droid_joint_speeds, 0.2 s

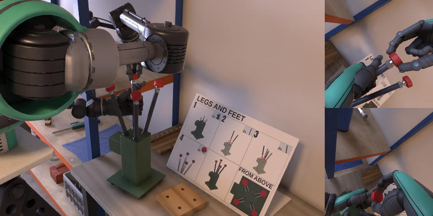R joints 81 8 -88 76 59 -73 48, 512 84 391, -15 -13 -98, 91 36 -19, 25, tips 15 27 124, 23 67 125, 6 67 125, -10 41 57, -22 41 52. L joints 27 36 -66 81 52 25 96, 507 18 316, 23 -96 15, -96 -20 19, 0, tips 63 -98 78, 23 -43 56, 5 -45 53, -12 -44 53, -28 -41 60. Torso joints 438. Base. Camera -284 -741 897, 66 58 -48, 66 -75 1

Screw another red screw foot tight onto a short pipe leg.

[0.03, -0.65, -0.14, -0.55, -0.44, -1.06, 1.85, 0.89, -0.002, -0.026, 0.008, 0.000, 0.000, 0.000, 0.000, 0.009, 0.004, 0.000, 0.000, 0.000, 0.000, 0.000, 0.000, 0.00, 0.00, 0.00, 0.00, 0.00, -0.01, -0.01, 1.00, 0.000, 0.000, 0.000, 0.000, 0.000, 0.000, 0.000, 0.000, 0.000, 0.000, 0.000, 0.000, 0.000, 0.000, 0.000, -0.001, 0.000, 0.000, 0.00]
